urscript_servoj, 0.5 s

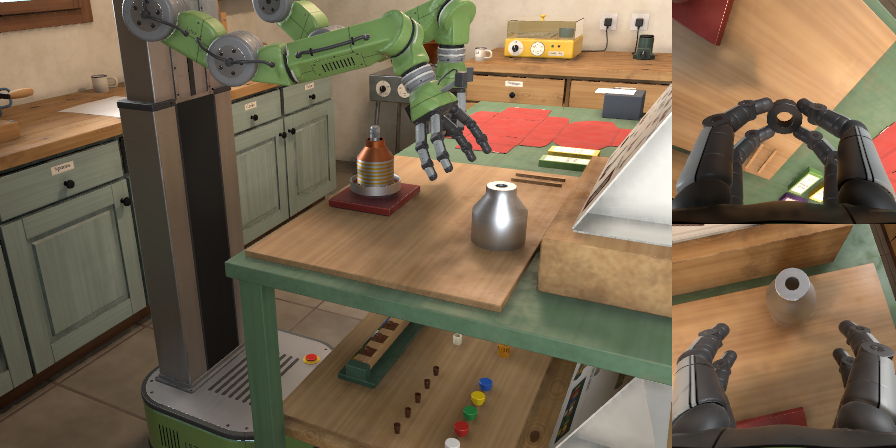R joints -21 -10 58 56 136 89 -84, 614 -73 143, 54 -10 -83, -19 -98 0, 123, tips 18 -69 147, 18 70 147, -18 69 147, -18 -69 147. L joints 2 -7 46 73 120 148 59, 491 209 127, 0 0 -100, -51 86 0, 25, tips 18 21 146, 18 -20 146, -18 -18 146, -18 19 146. Torso joints 784. Base. Camera 974 -1160 481, -46 80 -38, 87 49 -3
servoj([-0.3624, -0.1812, 1.0115, 0.9757, 2.3800, 1.5516, -1.4706]) # right
rq_move(7) # right
set_thumb([0.018, -0.069, 0.147]) # right
set_index([0.018, 0.070, 0.147]) # right
set_middle([-0.018, 0.069, 0.147]) # right
set_ring([-0.018, -0.069, 0.147]) # right
servoj([0.0287, -0.1211, 0.8049, 1.2805, 2.0981, 2.5757, 1.0298]) # left
rq_move(204) # left
set_thumb([0.018, 0.021, 0.146]) # left
set_index([0.018, -0.020, 0.146]) # left
set_middle([-0.018, -0.018, 0.146]) # left
set_ring([-0.018, 0.019, 0.146]) # left
set_torso([0.784])
set_base([0.000, 0.000, 0.0000])

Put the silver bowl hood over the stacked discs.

servoj([-0.2928, 0.1780, 0.7644, 0.7261, 2.3759, 1.3891, -1.2807]) # right
set_thumb([0.018, -0.068, 0.147]) # right
set_index([0.018, 0.069, 0.147]) # right
servoj([0.0292, -0.1234, 0.8073, 1.2810, 2.0969, 2.5780, 1.0278]) # left
rq_move(234) # left
set_thumb([0.018, 0.017, 0.145]) # left
set_index([0.018, -0.015, 0.145]) # left
set_middle([-0.018, -0.015, 0.144]) # left
set_ring([-0.018, 0.016, 0.145]) # left
set_base([0.000, 0.000, -0.0001])
